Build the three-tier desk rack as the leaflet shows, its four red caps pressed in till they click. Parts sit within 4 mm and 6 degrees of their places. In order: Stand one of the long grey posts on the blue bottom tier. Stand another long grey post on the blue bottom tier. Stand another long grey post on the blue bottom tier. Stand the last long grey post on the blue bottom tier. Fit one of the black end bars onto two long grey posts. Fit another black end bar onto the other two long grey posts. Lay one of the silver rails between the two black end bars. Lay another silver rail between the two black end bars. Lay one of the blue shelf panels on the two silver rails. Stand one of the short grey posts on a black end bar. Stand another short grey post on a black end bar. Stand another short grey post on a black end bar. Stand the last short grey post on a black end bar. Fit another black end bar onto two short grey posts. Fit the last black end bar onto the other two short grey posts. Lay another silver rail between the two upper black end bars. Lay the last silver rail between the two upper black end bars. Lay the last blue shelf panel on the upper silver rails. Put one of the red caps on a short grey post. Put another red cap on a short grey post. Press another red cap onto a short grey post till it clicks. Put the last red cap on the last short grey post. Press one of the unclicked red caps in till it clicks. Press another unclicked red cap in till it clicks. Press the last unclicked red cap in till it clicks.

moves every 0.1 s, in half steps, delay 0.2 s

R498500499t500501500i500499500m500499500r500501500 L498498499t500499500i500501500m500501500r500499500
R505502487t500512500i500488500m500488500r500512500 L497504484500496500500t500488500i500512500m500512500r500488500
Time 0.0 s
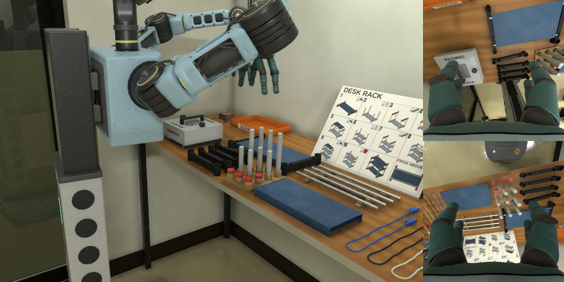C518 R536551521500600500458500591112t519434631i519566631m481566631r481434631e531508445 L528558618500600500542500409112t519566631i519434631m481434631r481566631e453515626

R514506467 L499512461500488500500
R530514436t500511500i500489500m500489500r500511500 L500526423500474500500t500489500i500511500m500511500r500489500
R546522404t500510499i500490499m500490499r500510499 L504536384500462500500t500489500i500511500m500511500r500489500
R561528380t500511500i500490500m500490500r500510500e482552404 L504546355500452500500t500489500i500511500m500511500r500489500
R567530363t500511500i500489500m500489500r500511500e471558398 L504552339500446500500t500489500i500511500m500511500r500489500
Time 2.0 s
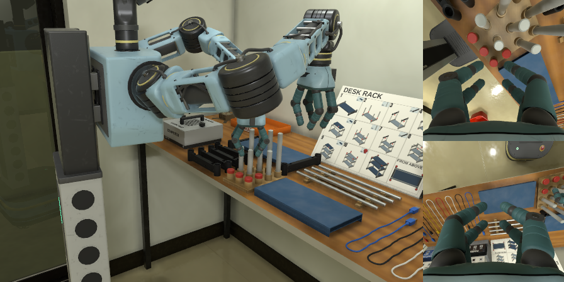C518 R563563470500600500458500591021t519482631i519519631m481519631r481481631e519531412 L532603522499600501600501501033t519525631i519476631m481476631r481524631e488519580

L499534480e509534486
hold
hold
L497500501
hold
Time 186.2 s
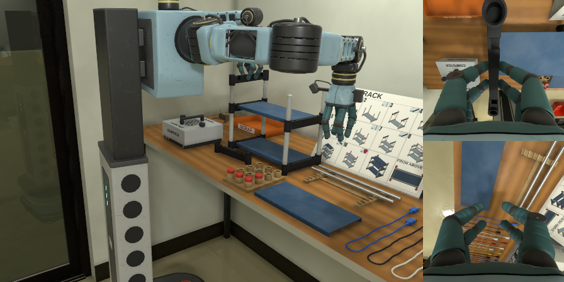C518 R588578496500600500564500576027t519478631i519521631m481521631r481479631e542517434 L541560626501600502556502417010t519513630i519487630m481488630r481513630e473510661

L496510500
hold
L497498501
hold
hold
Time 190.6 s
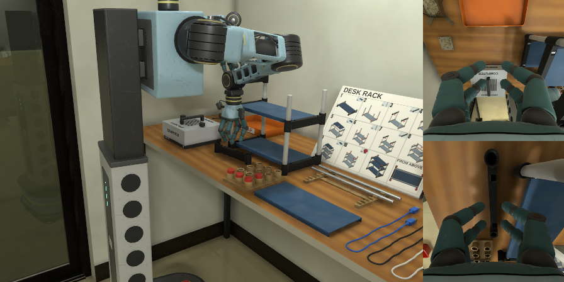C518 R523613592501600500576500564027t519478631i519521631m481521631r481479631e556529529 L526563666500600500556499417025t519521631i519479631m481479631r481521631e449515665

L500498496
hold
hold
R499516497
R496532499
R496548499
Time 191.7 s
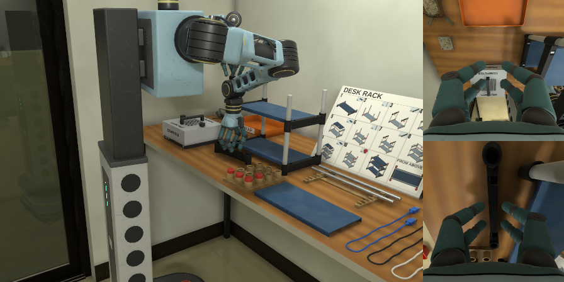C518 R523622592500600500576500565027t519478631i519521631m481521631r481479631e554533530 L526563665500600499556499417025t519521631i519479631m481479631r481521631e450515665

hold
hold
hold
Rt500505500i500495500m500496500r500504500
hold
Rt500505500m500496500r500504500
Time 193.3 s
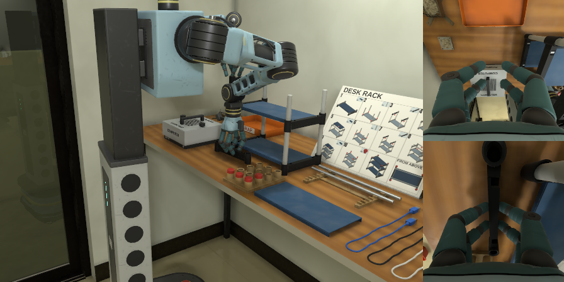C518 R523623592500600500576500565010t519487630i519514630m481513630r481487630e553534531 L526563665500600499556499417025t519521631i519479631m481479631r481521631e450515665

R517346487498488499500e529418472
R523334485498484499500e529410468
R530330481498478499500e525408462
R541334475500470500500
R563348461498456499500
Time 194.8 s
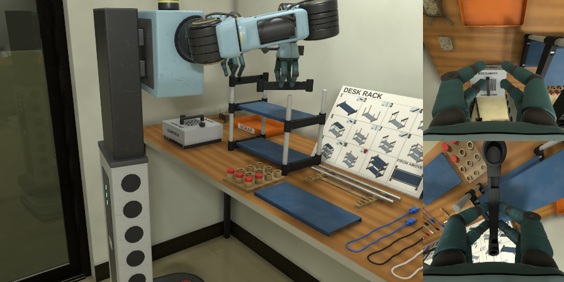C518 R568556569500600500482500598010t519487630i519514630m481513630r481487630e568505494 L526563665500600499556499417025t519521631i519479631m481479631r481521631e449515665

R578500456499448497500
R547506470498468499500
R523504483i500475486
hold
hold
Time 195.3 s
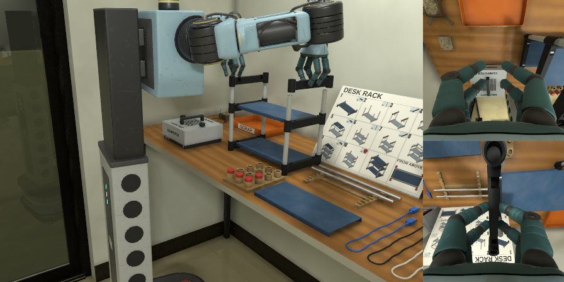C518 R585554560500600500446500584010t519487630i519514630m481513630r481487630e568507486 L526563665500600500556499417025t519521631i519479631m481479631r481521631e449515665

hold
Ri500474486m500476487r500523488
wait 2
R498500499
R496500505502498501500
R495502509
R492504510504498501500
R492504510
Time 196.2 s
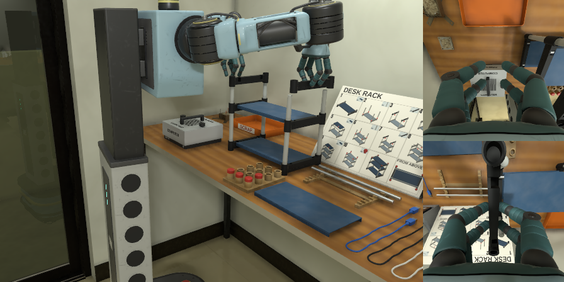C518 R586554560500600500444500583010t519487630i519513630m481513630r481487630e568507486 L526563665500600500556499417025t519521631i519479631m481479631r481521631e449515665

R492504510504498501500
R492504510e499496508
R491504512
R492504510503498499500
R495508507
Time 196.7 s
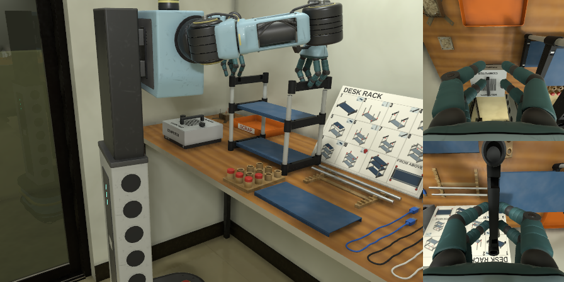C518 R584555563499600502443498582010t519487630i519513630m481513630r481487630e568508487 L526563665500600500556499417025t519521631i519479631m481479631r481521631e449515665

R497510503
R498514499502500501500
R498514499
R499514497
R499514497
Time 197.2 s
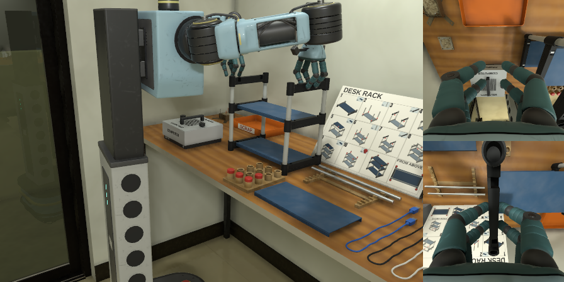C518 R584557565500600503443498582010t519487630i519513630m481513630r481487630e568508488 L526563665500600500556499417025t519521631i519479631m481479631r481521631e449515665

R499514497
R497516497
R497516497
R499514497
hold
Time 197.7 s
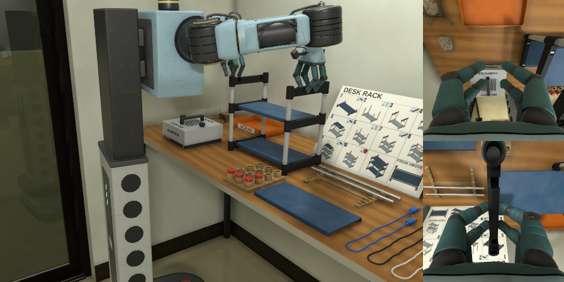C518 R584560565499600503443497582010t519487630i519513630m481513630r481487630e569509488 L526563665500600500556499417025t519521631i519479631m481479631r481521631e449515665

R499498497
hold
hold
hold
hold
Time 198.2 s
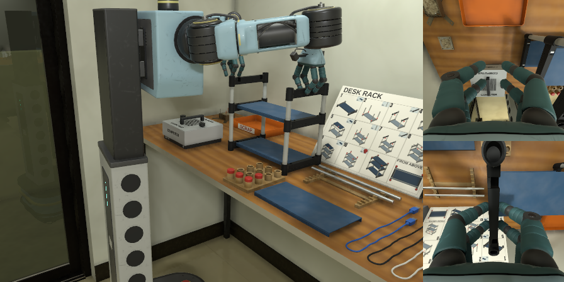C518 R583561565499600503443497582010t519487630i519513630m481513630r481487630e569510488 L526563665500600500556499417025t519521631i519479631m481479631r481521631e449515665

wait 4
Rt500508497i500486494m500487494r500512495
Rt500499500i500501500m500499500r500500499
Rt500498500i500502500m500502500r500498500
Rt500496500i500504500m500504500r500496500
Rt500496500i500504500m500504500r500496500
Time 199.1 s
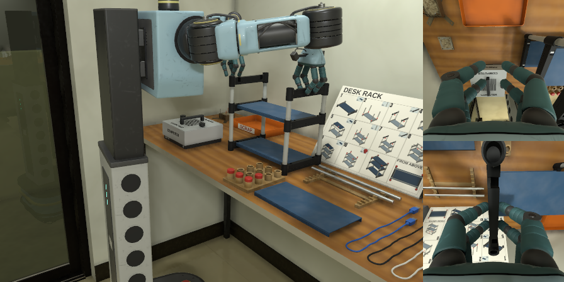C518 R583561565499600503443497582012t519486630i519515631m481514630r481485630e569510488 L526563665500600500556499417025t519521631i519479631m481479631r481521631e449515665

Rt500497500r500497500
Rt500497500i500503500m500503500
Rr500498500
Rt500498501m500502501r500498501
Ri500501501r500498501
R500486496
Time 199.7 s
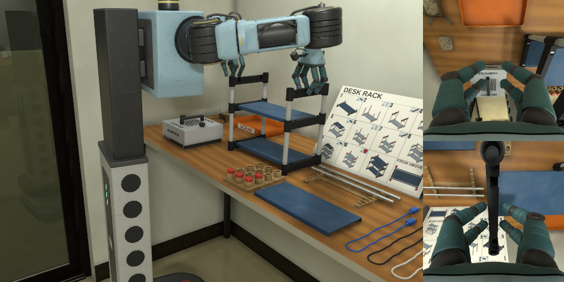C518 R583561565499600503443497582023t519481630i519520631m481519630r481481630e569510488 L526563665500600500556499417025t519521631i519479631m481479631r481521631e449515665

R500462496t500499500i500501500m500501500
R509444480501514498500
R525438454503538497500
R541468428504562495500
R555518409506578496500
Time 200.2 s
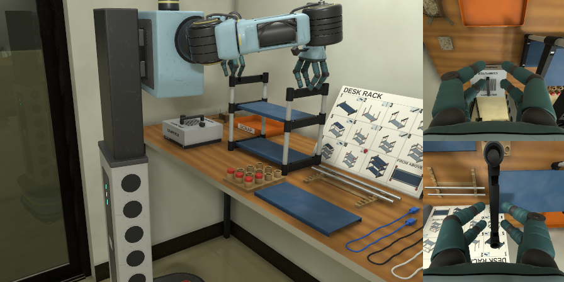C518 R584555564500600503445497584026t519479631i519521631m481521631r481479631e568508487 L526563665500600499556499417025t519521631i519479631m481479631r481521631e449515665

R559570404506582496500e489526415
R559608404506582496500
R556626406508582495500
R553636407508580495500
R553638407510580495500
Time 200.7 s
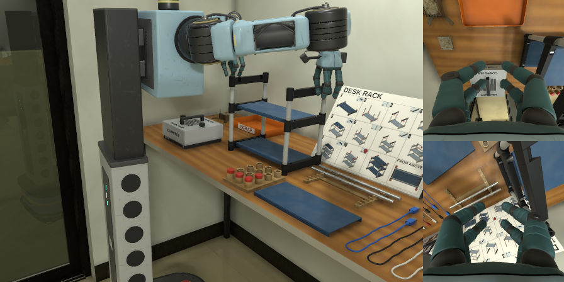C518 R595563547505600506493494600026t519479631i519521631m481521631r481479631e567510473 L526563665500600500556499417025t519521631i519479631m481479631r481521631e449515665

R553640407512580496500
R555640407512578496500
R555640407514578497500e483544466
R555638409514576497500
R551630414514574497500
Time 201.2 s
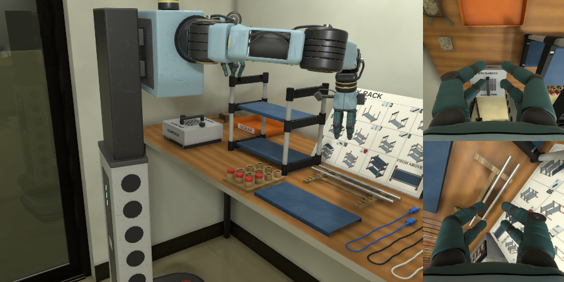C518 R607590530511599509546487588026t519479631i519521631m481521631r481479631e563521460 L526563665500600500556499417025t519521631i519479631m481479631r481521631e449515665

R545612425514564497500
R535588440511550498500
R524560458507534498500
R513534477
hold
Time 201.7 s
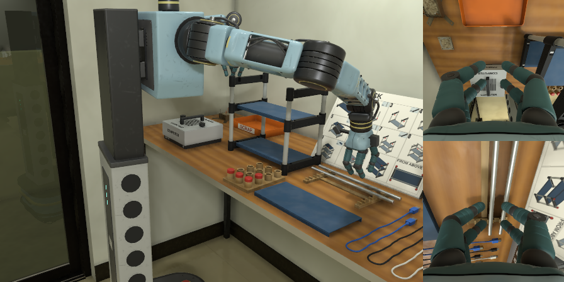C518 R616613515516598511579480558026t519479631i519521631m481521631r481479631e560528456 L526563665500600500556499417025t519521631i519479631m481479631r481521631e449516665

R499504497501504498500
hold
R498498499
hold
hold
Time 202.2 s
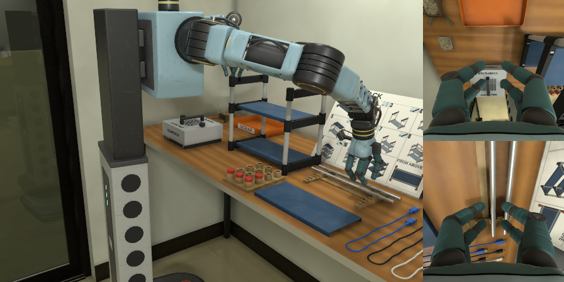C518 R617616513518598511582479553026t519479631i519521631m481521631r481479631e560530456 L526563665500600500556499417025t519521631i519479631m481479631r481521631e449516665

hold
hold
R497498501
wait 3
Rt500504500i500496500m500496500r500503500
Rt500507498i500490497m500489497r500511497
R498500499t500503500i500497500m500497500r500503500
Rt500509497i500487495m500486495r500514495
Rt500498501i500502501m500502501r500498501
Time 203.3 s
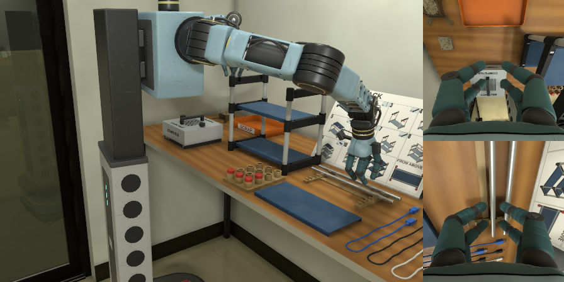C518 R617616514518598511582479553016t519483630i519516630m481516630r481484630e560530456 L526563665500600500556499417025t519521631i519479631m481479631r481521631e449516665

Rt500498501m500503501r500497501
Rt500496502i500506503
hold
Rr500498501
hold
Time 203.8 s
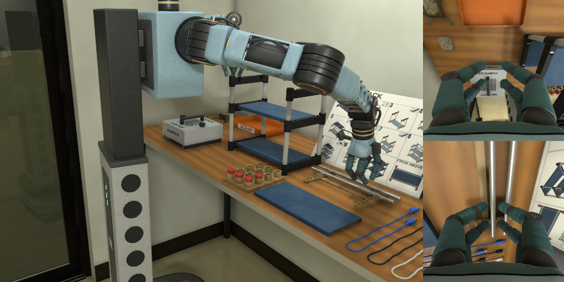C518 R617616514518598511582479553018t519483631i519516631m481516631r481484630e560530456 L526563665500600500556499417025t519521631i519479631m481479631r481521631e449516665

hold
R500512500
R504526501
R505542504
R505548504
R505546504
R504540501
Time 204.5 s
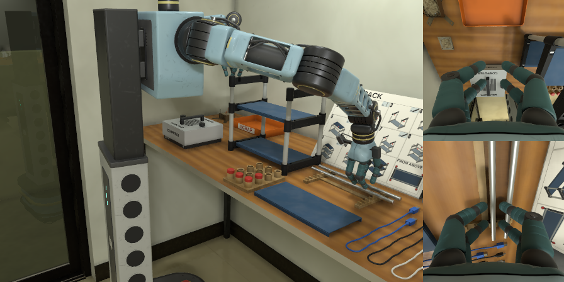C518 R618621514518598511582479553018t519483631i519517631m481517631r481483631e560532458 L526563665500600500556499417025t519521631i519479631m481479631r481521631e449516665

R504526501
hold
hold
hold
R500504500
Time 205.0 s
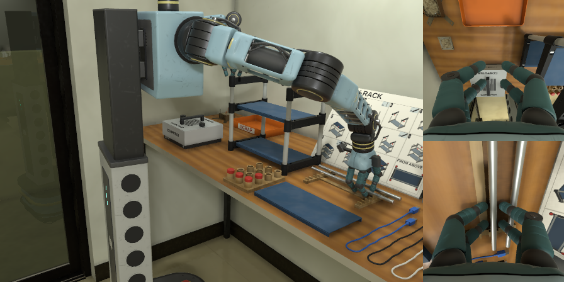C518 R619626515518598511582479553018t519483631i519517631m481517631r481483631e561535461 L526563665501600500556499417025t519521631i519479631m481479631r481521631e449516665

Rt500499500
Rt500504500i500495500m500496500r500504500
hold
Rt500504500i500495500r500504500
Rt500504499i500492497m500493498r500506498
Rt500513494i500478489m500479490r500520490
Rt500521488i500467479m500468480r500532480
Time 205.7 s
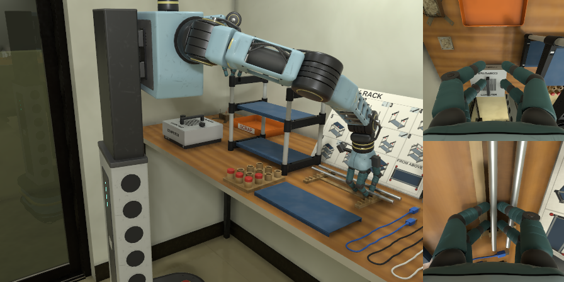C518 R619627515518598511582479553010t519487631i519513631m481514631r481487631e561535462 L526563665500600500556499417025t519521631i519479631m481479631r481521631e450516665

R498498499
R495478496t500519490i500470481m500471482r500529482
R491454495t500519490i500469480m500470481r500530481e495470479
R488418491t500520489i500468479m500469480
R485392494
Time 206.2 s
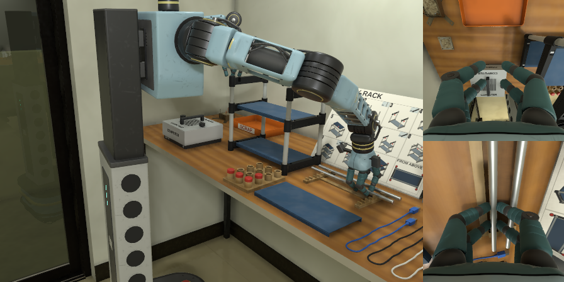C518 R619627515518598511582479553005t519489629i519511630m481511630r481489630e561535461 L526563665500600500556499417025t519521631i519479631m481479631r481521631e449516665

R487364500
R488344509499498502500
R489330513
R490324516e494448483
R490322516e496448494
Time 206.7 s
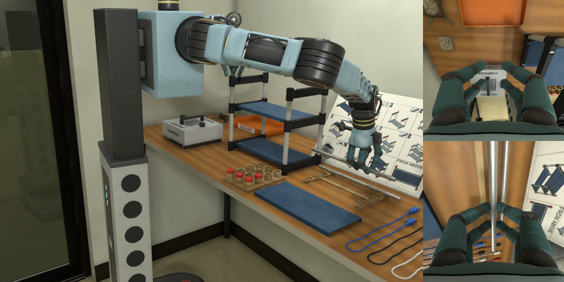C518 R617606514518598511582478553005t519489629i519511630m481511630r481489630e559526454 L526563665500600500556499417025t519521631i519479631m481479631r481521631e449515665

R490322516499500502500e500448500
R490322516e504448508
R486326520499500504500
R476352547
R463386578495498507500
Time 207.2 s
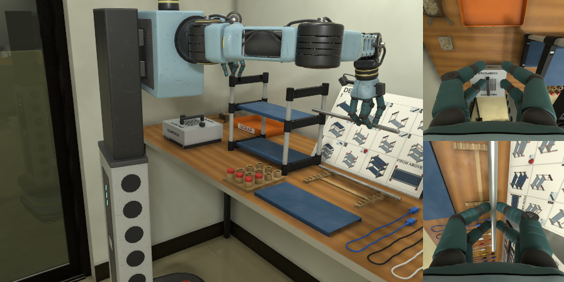C518 R616572517518598511582479554005t519489629i519511630m481511630r481489630e558516451 L526563665500600500556499417025t519521631i519479631m481479631r481521631e449515665

R447428615495498509500
R436462640494498511500e543470603
R429484653494498511500e540472617
R427494659494498511500
R425498658494498511500
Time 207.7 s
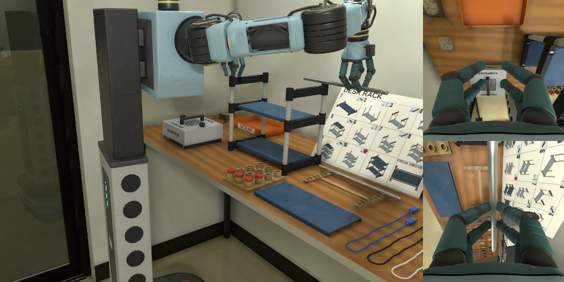C518 R608551533514599509582484555005t519489629i519511630m481511630r481489630e563509462 L526563665500600500556500417025t519521631i519479631m481479631r481521631e450515665

R424498660495498509500
R424500660495498509500
R427502659495498509500e491494657
R430510651497498509500e480496654
R434518640497498509500
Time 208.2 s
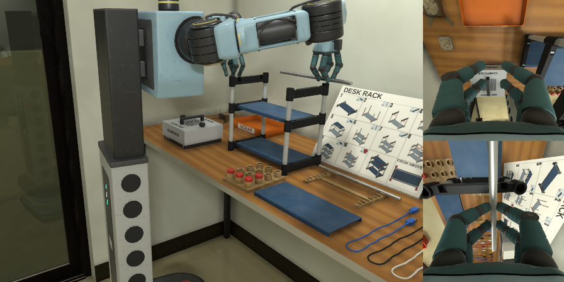C518 R594550564507600503582492556005t519489629i519511630m481511630r481489630e568506489 L526563665500600500556500417025t519521631i519479631m481479631r481521631e449515665

R446522612
R459522583499500504500
R476516547
hold
R496504505502500501500
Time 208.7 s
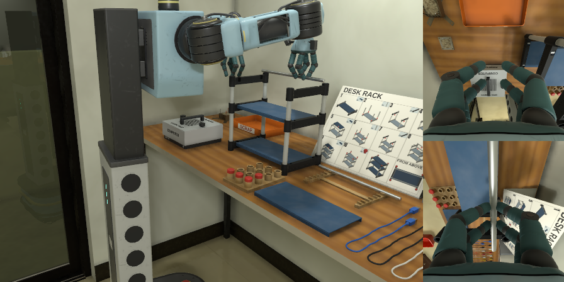C518 R582553590501600500582499557005t519489629i519511630m481511630r481489630e563506515 L526563665500600500556499417025t519521631i519479631m481479631r481521631e449515665

R498500499
hold
hold
Rt500519490
hold
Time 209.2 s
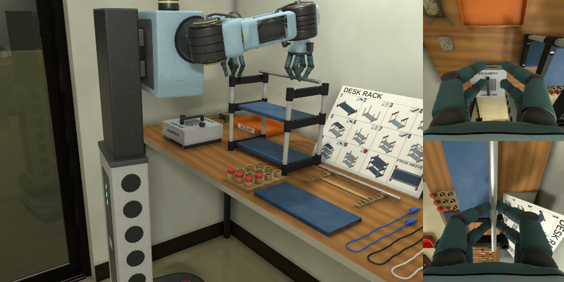C518 R581555593500600500582500557005t519489629i519511630m481511630r481489630e561507519 L526563665500600500556499417025t519521631i519479631m481479631r481521631e449515665

hold
hold
R500498494
R499500491
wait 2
R500498496
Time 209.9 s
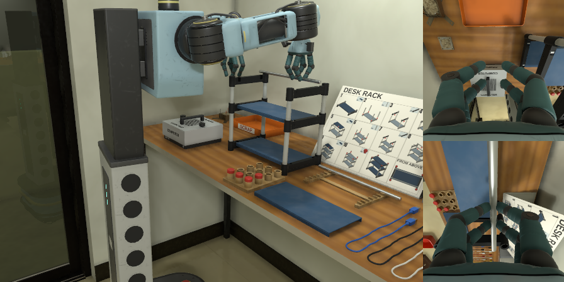C518 R581555593500600500582500557005t519489629i519511630m481511630r481489630e562507518 L526563665500600499556499417025t519521631i519479631m481479631r481521631e449515665

hold
R499498497
hold
R499500497502500501500
R498500499505502504500
R497502501507502505500
R498506499
R498512499
